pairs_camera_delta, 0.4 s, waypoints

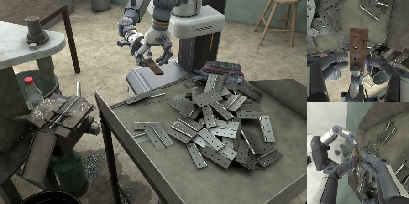R -19 -155 1051, 41 67 -62, -32 74 59, 1, tips 0 -10 144, 12 9 147, -12 9 147. L -6 -137 1031, -18 78 60, -88 14 -45, 41, tips 0 30 129, 12 -29 130, -12 -29 130. Camera 731, 0 -76 -65

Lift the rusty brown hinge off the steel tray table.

R: position x=+0 y=+0 z=+0 rotation rx=-0.1 ry=+0.1 rz=+0.0 grip=-1 thumb thumb_x=+0 thumb_y=+28 thumb_z=-17 index index_x=+0 index_y=-23 index_z=-12 middle middle_x=+0 middle_y=-23 middle_z=-12 | L: position x=+0 y=+1 z=+1 grip=-10 thumb thumb_x=+0 thumb_y=-5 thumb_z=+0 index index_x=+0 index_y=+5 index_z=+0 middle middle_x=+0 middle_y=+5 middle_z=+0
